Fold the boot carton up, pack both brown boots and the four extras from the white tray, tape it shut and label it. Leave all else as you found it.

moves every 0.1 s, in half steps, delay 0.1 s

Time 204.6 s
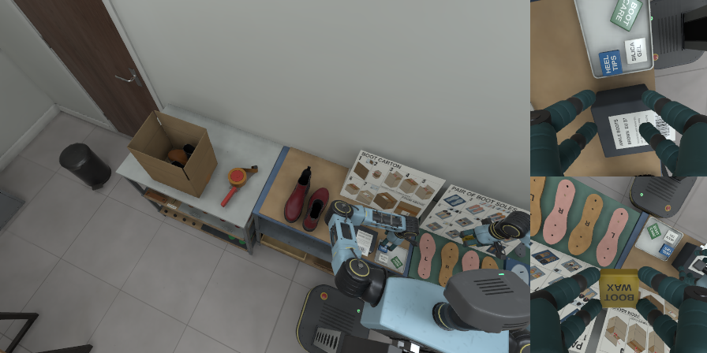C563 R700765308500600501400500508035t518475631i519526631m481526631r481475631e737708240 L645833323499600500448499414044t519530631i519470631m481470631r481529631e571761329

R552388478498556500500 L538554494502476496500
R538414484498544500500 L518528498
R525440489498532500500 L506512499
R511466495
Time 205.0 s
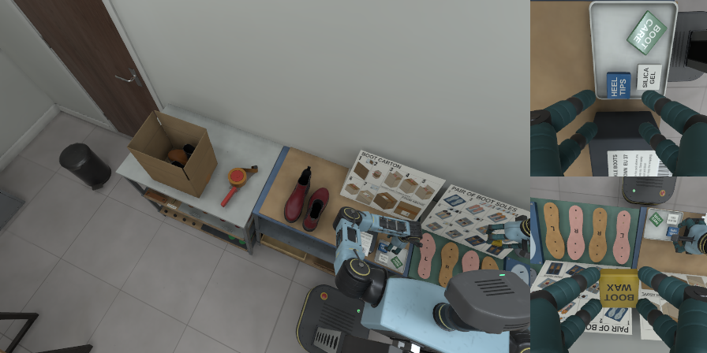C563 R708749305500600501406499535035t518475631i519526631m481526631r481475631e737705234 L650840323500600500458500409044t519530631i519470631m481470631r481529631e576765326

hold
L498500498500500500500
hold
hold
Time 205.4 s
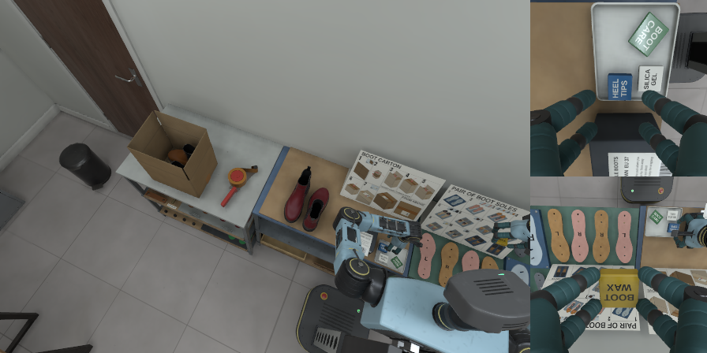C563 R709748305500600500407500538035t518475631i519526631m481526631r481475631e737705234 L651841323500600500458500409044t519530631i519470631m481470631r481529631e577765326

L496498498
hold
R494498499
R492498499
hold
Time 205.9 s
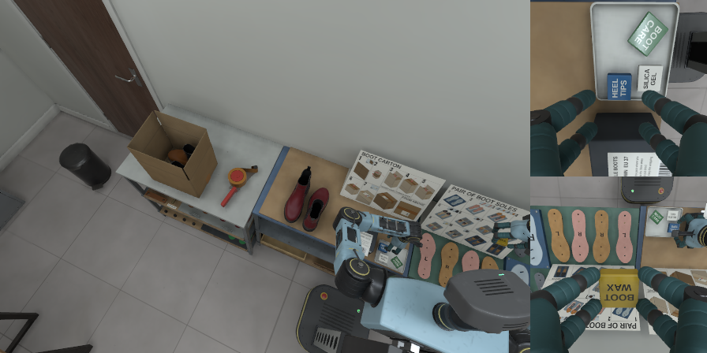C563 R709748305500600500407500538035t518475631i519526631m481526631r481475631e737705234 L650841323500600500458500409044t519530631i519470631m481470631r481529631e577765326

hold
hold
L498510498
L496524500
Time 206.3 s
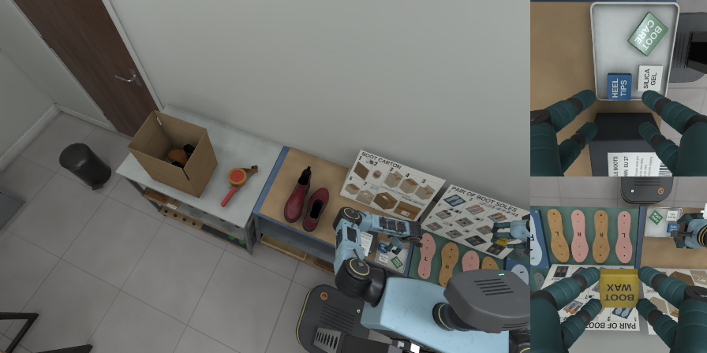C563 R709748305500600500407500538035t518475631i519526631m481526631r481475631e737705234 L650841323500600500458500409044t519530631i519470631m481470631r481529631e577765326

L494548501
L492566501
L494578499
L494578499
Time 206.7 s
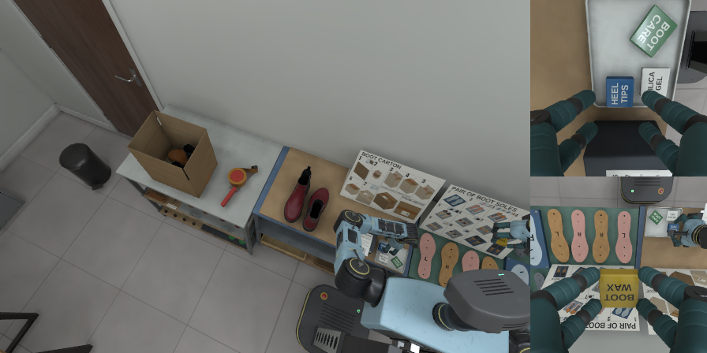C563 R708748305500600500407500538035t518475631i519526631m481526631r481475631e737705234 L650849323500600500458500409044t519530631i519470631m481470631r481529631e578767324

L494566501
L496548500
L496530498
L498516498t500494500i500505500m500504501r500496501
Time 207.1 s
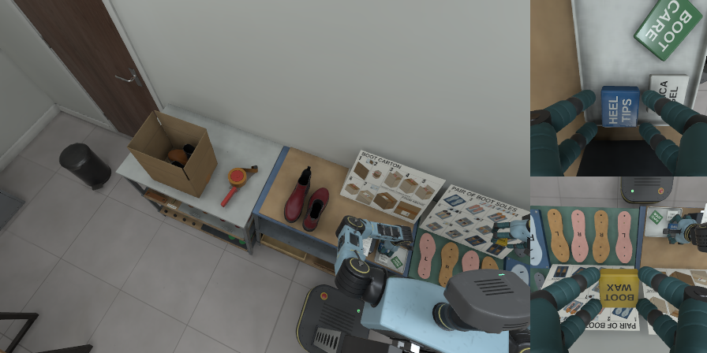C563 R709748305500600500407500538035t518475631i519526631m481526631r481475631e737705234 L650861323500600500458500409044t519530631i519470631m481470631r481529631e581772319

hold
Lt500494500i500505500m500504500r500495500
Lt500499500i500501500m500505500r500498500
Lt500497499i500505499m500504499r500496499
Lt500493498i500510498m500509498r500491498
Lt500491497i500514496m500512496r500487496
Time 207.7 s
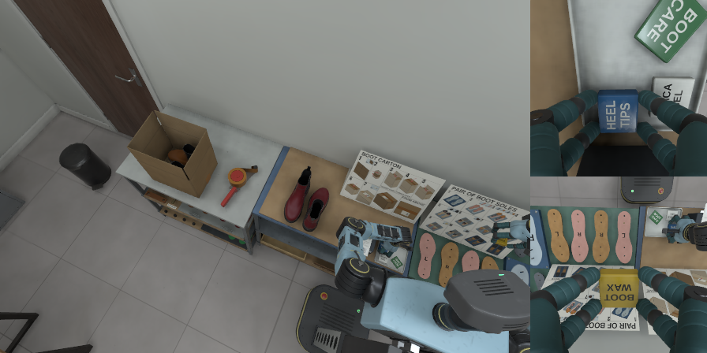C563 R709748305500600500407500538035t518475631i519526631m481526631r481475631e737705234 L650862323500600500458500409036t519525631i519473631m481474631r481526631e581773319

L496494498m500512497
L496486498r500488497
L498468500500502500500e494484517
L500450500500506500500e490476523
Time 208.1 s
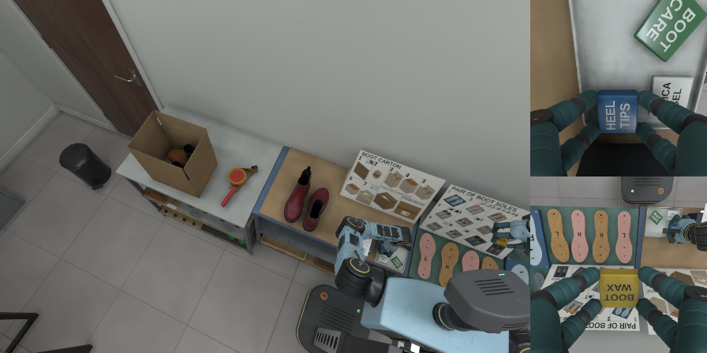C563 R709748305500600500407500538035t518475631i519526631m481526631r481475631e737705234 L649860323500600500457500410035t519525631i519473631m481474631r481525631e580772320

L500426504500516500500e487466532
L501404508500528500500
L503382514500540500500
L506366517500552500500
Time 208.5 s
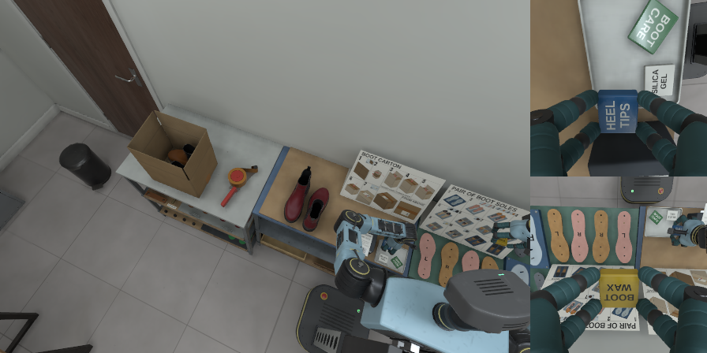C563 R709748305500600500407500538035t518475631i519526631m481526631r481475631e737705234 L650845324500600500445501416035t519525631i519473631m481474631r481525631e577765326

L508354519500560500500
L508350519500566500500e500426538
L508348521500568502500e504422534
L511350523500572502500e509420529
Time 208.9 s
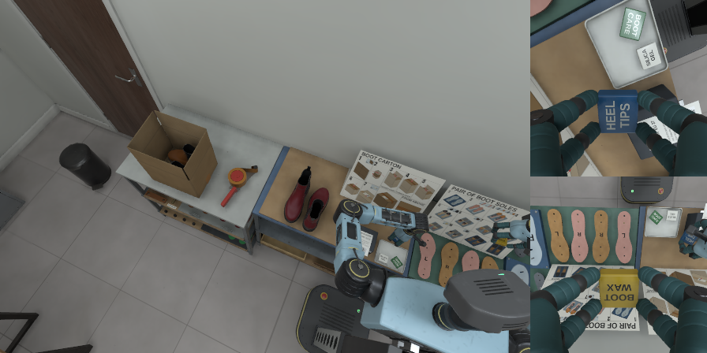C563 R708748305500600500407500538035t518475631i519526631m481526631r481475631e737705234 L652820328501600501419501442035t519525631i519473631m481474631r481525631e576753333

L511348523498576502500
L511350525498580502500
L511350527498584502500
L513356527500586500500
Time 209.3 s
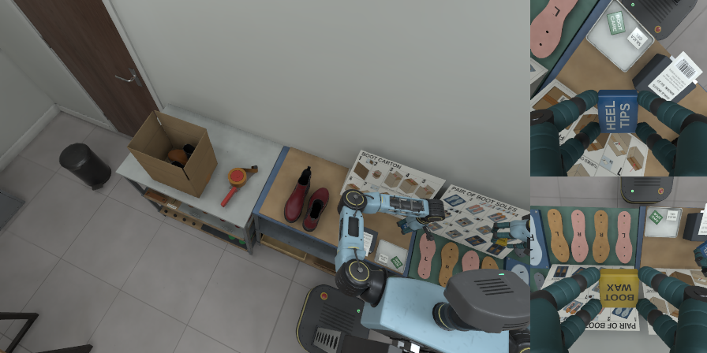C563 R709748305500600500407500538035t518475631i519526631m481526631r481475631e737705234 L654794332500600500401500485035t519525631i519473631m481474631r481525631e577740336

L513368525500582500500
L510388521500574500500
L506416517500558500500
L503444512500540500500
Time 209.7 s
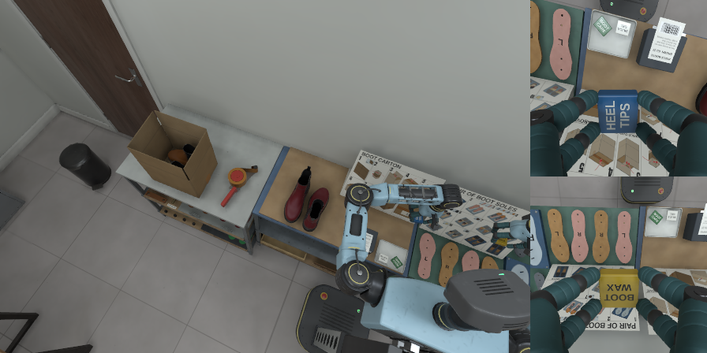C563 R709748305500600500407500538035t518475631i519526631m481526631r481475631e737705234 L656774337500600500404500529035t519525631i519473631m481474631r481525631e580731337

L501470506500522500500
hold
hold
hold
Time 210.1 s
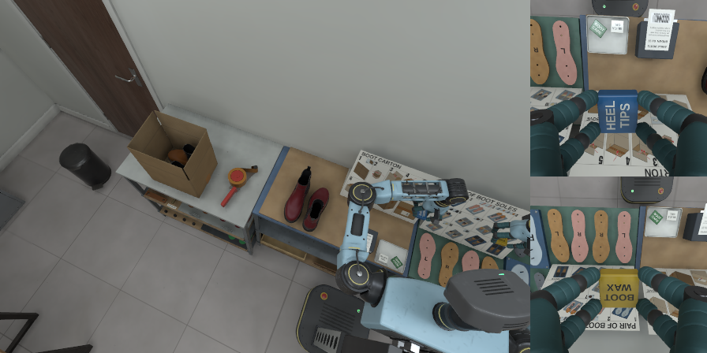C563 R709748305500600500407500538035t518475631i519526631m481526631r481475631e737705234 L657770338500600500408500538035t519525631i519473631m481474631r481525631e581729337

hold
hold
L494500499
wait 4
L496498498 B500502500
B499506500
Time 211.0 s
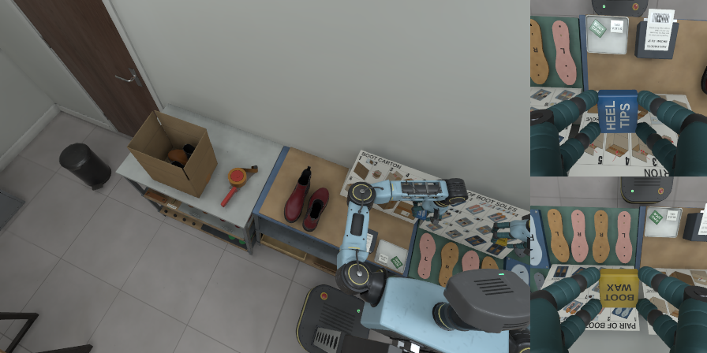C563 R708748305500600500407500538035t518475631i519526631m481526631r481475631e737705234 L657770338500600500408500538035t519525631i519473631m481474631r481525631e580729337

B499513500
B498520500
B497527500
B496533500
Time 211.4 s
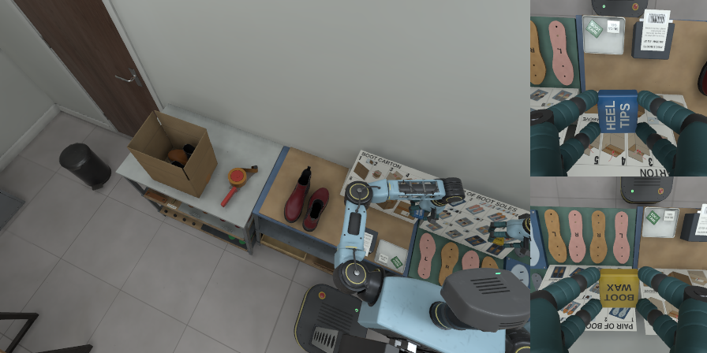C563 R703748306499600500407499538035t518475631i519526631m481526631r481475631e729704237 L651770339500600500408500538035t519525631i519473631m481474631r481525631e572729339

B496540500
B495545499
B494550499
B494555500
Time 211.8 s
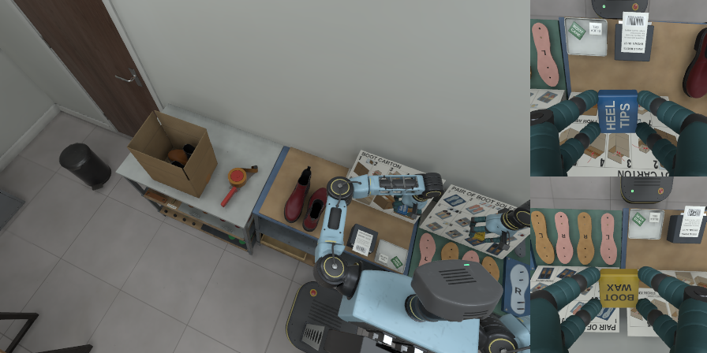C563 R686748311500600500407500538035t518475631i519526631m481526631r481475631e711704242 L634770344500600500408500538035t519525631i519473631m481474631r481525631e555729344

B494559500
B493563500
B492566500
B492568500
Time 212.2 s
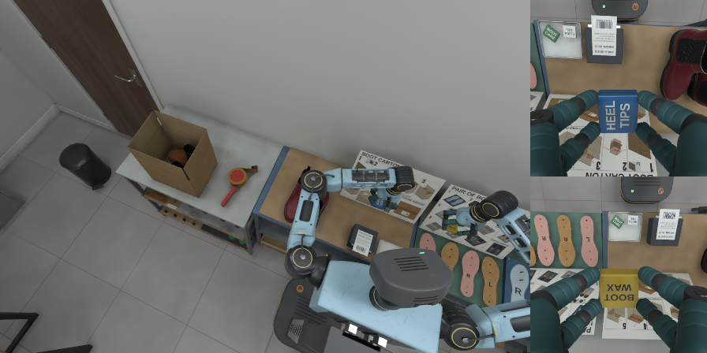C563 R664748318500600500407499538035t518475631i519526631m481526631r481475631e692704247 L612770351500600500408500538035t519525631i519473631m481474631r481525631e536729350

B493570499
B493571499
B492571499
B492570500
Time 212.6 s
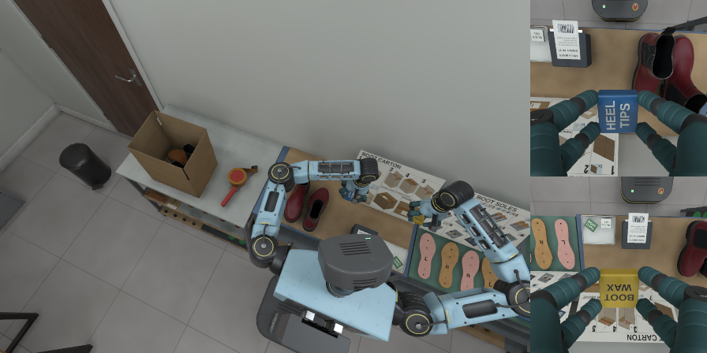C563 R632748327500600500408500538035t518475631i519526631m481526631r481475631e656705258 L580770360500600500408500539035t519525631i519473631m481474631r481525631e501729361

B492570500
B492568500
B493565500
B493562500
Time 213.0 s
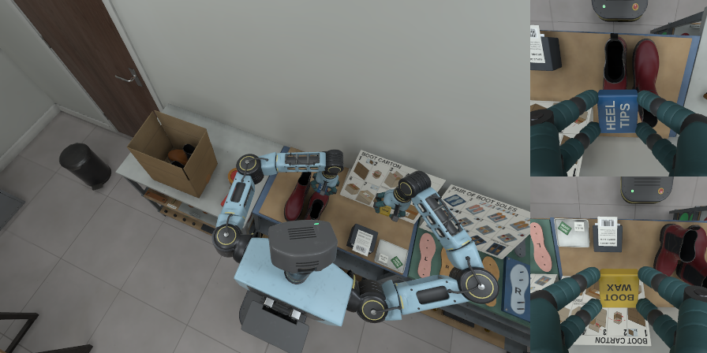C563 R603748336500600500408500538035t518475631i519526631m481526631r481475631e628705266 L551770369500600500408500539035t519525631i519473631m481474631r481525631e473729369

B494559499
B494554499
B495549500
B495544500
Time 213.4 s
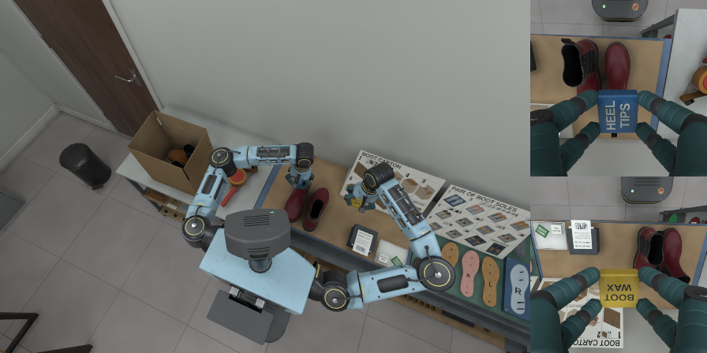C563 R580748343500600500408500538035t518475631i519526631m481526631r481475631e606705273 L528770376501600500408501539035t519525631i519473631m481474631r481525631e450729376

R502500496 B496539500
B496532500
B497526500
B498519500
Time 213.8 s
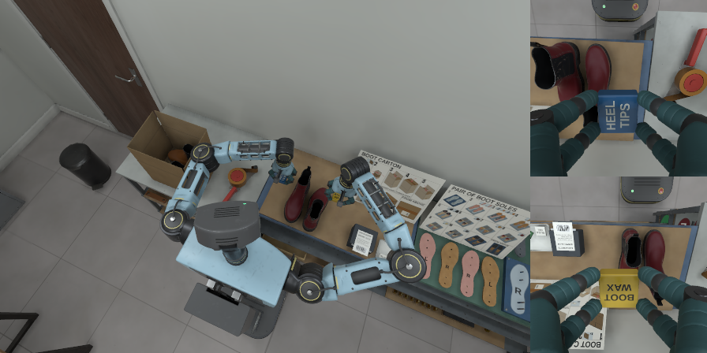C563 R564747347500600500408500538035t518475631i519526631m481526631r481475631e592705277 L512770381501600500408501539035t519525631i519473631m481474631r481525631e436729380

B499512500
B499505500
B500504499
B500508499
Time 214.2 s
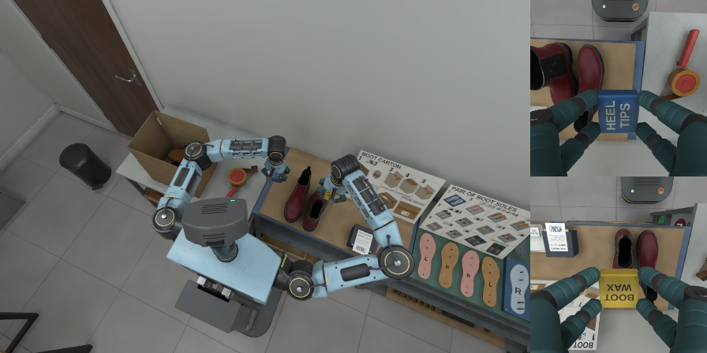C563 R560748349500600500408500538035t518475631i519526631m481526631r481475631e588705278 L508770382501600500408501539035t519525631i519473631m481474631r481525631e433729381

B500515500
B500523501
B501530500
B501536500
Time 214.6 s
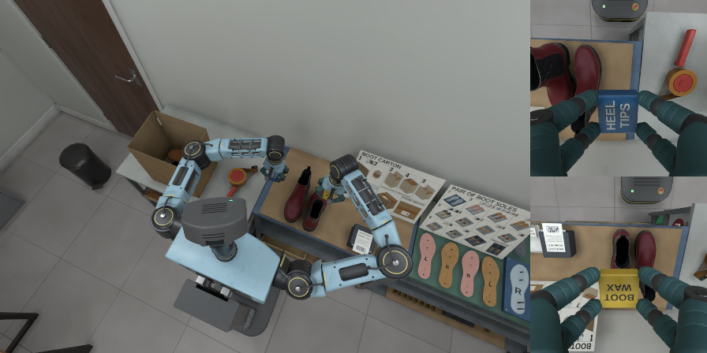C563 R555748351499600501408499538035t518475631i519526631m481526631r481475631e580704282 L503770384500600500408500539035t519525631i519473631m481474631r481525631e424729385

B500542500
B500547500
B501551500
B501556500
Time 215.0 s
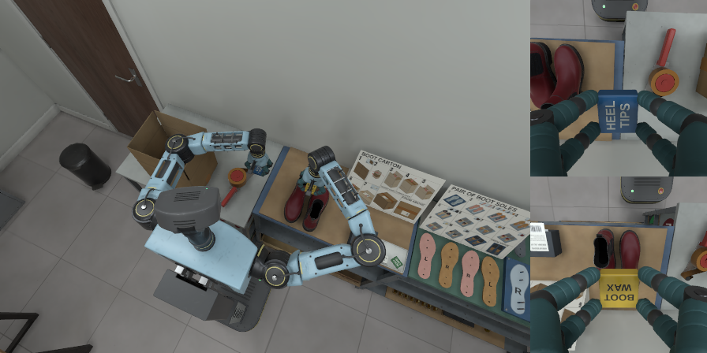C563 R537748359500600500408500538035t518475631i519526631m481526631r481475631e563705289 L485770392500600500408500539035t519525631i519473631m481474631r481525631e407729393

B501560500
B501564500
B501566500
B501569500
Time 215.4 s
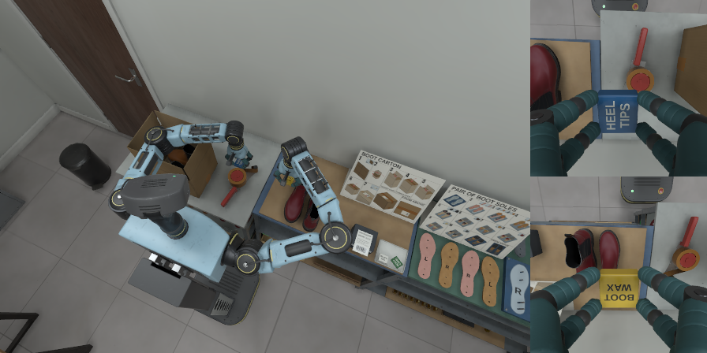C563 R513748369500600500408500538035t518475631i519526631m481526631r481475631e538704301 L462770403500600500408500539035t519525631i519473631m481474631r481525631e382729404

B501570500
B501571500
B501570500
B501570500
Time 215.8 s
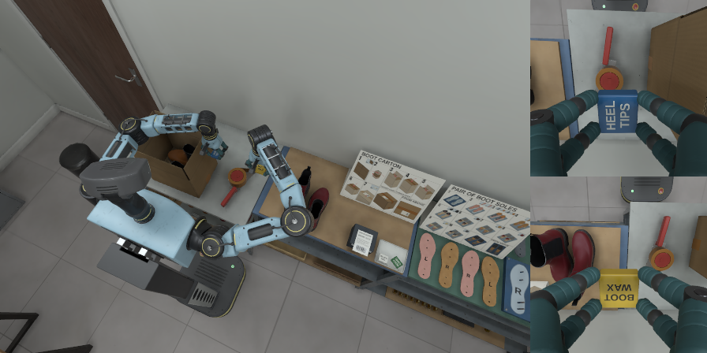C563 R486748382500600500408500538035t518475631i519526631m481526631r481475631e510705312 L434770415500600500408500539035t519525631i519473631m481474631r481525631e355729416

B501568500
B501567500
Rt500506499i500489498m500487496r500512496 Lt500493499m500512497 B501564500
B501561500
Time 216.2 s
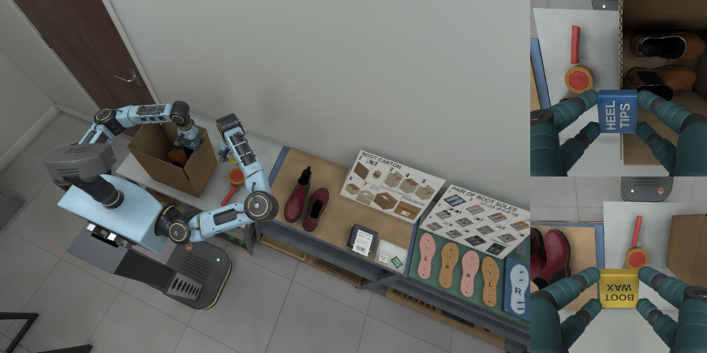C563 R459748394500600500408500538035t518475631i519526631m481526631r481475631e484705324 L407770427500600500408500539035t519525631i519473631m481474631r481525631e329729427

B501557500
B500552500
B500547500
B501542500
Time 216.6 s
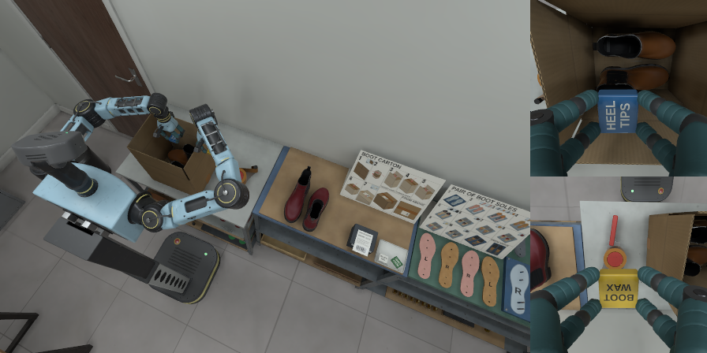C563 R437748403500600500408500538035t518474631i519526631m481525631r481474631e463705333 L385770436501600500408501539035t519525631i519474631m481474631r481525631e308729436

B501536500
L502500498 B500530500
B500524500
B500517500
